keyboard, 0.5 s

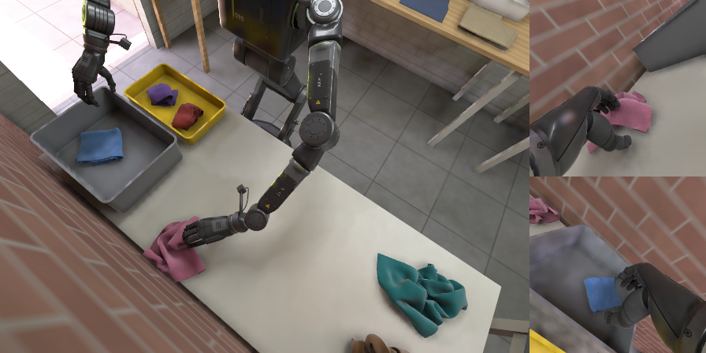R -480 680 593, -4 99 -9, -46 -10 -88, 60, tips 15 9 124, 21 84 125, 4 84 125, -13 85 122, -28 86 109. L -158 854 187, -51 85 -12, 83 52 19, 61, tips 15 -9 124, 21 -85 125, 4 -85 125, -13 -85 122, -28 -88 110. Base. Camera 892, 6 90 42, 100 -7 0

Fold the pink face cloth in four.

L> d2 r12 w18 i3 q4 l11 x13 thumb 0 -7 0 index 0 5 0 middle 0 3 0 ring 0 5 0 little 1 7 0
